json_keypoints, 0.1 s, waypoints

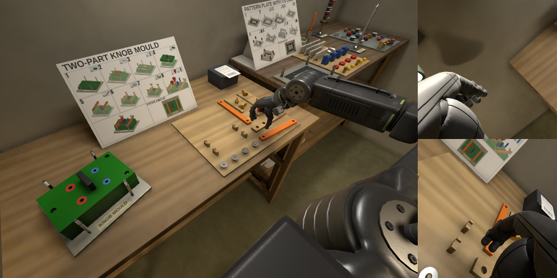R 412 -513 94, -1 0 -100, 100 -2 -1, 46, tips 12 10 105, 20 69 105, 5 69 105, -8 34 56, -18 33 50. L 476 342 345, 0 0 -100, -100 0 0, 81, tips 13 10 103, 18 -89 104, 3 -90 105, -11 -90 102, -24 -88 86. Base. Head -38 46. Camera 115 -51 540, 55 -43 -72, -62 -78 0
{"right": {"points": [412.9, -512.8, 214.1, 378.4, -511.8, 94.5, 444.7, -513.3, 93.8], "thumb": [12.4, 9.8, 104.7], "index": [19.7, 68.8, 105.5], "middle": [5.3, 68.9, 105.4], "ring": [-8.0, 33.7, 55.6], "little": [-18.0, 32.8, 49.6]}, "left": {"points": [476.4, 342.0, 465.5, 425.9, 341.9, 345.6, 526.5, 342.0, 345.4], "thumb": [12.6, 10.3, 103.3], "index": [17.7, -89.0, 104.3], "middle": [3.4, -89.5, 105.2], "ring": [-10.6, -90.1, 102.1], "little": [-23.7, -87.9, 85.7]}, "base": [0.0, 0.0, 0.000], "head": [-0.669, 0.797]}

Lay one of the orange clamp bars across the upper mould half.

{"right": {"points": [394.0, -599.4, 194.1, 359.8, -598.9, 74.3, 426.9, -601.4, 74.0], "thumb": [12.4, 9.8, 104.0], "index": [19.9, 69.3, 105.5], "middle": [5.3, 69.1, 105.5], "ring": [-8.2, 33.6, 56.0], "little": [-17.8, 32.8, 49.6]}, "left": {"points": [475.5, 342.6, 464.5, 425.1, 342.5, 344.5, 525.7, 342.6, 344.5]}, "base": [0.0, -0.1, 0.000], "head": [-0.652, 0.797]}
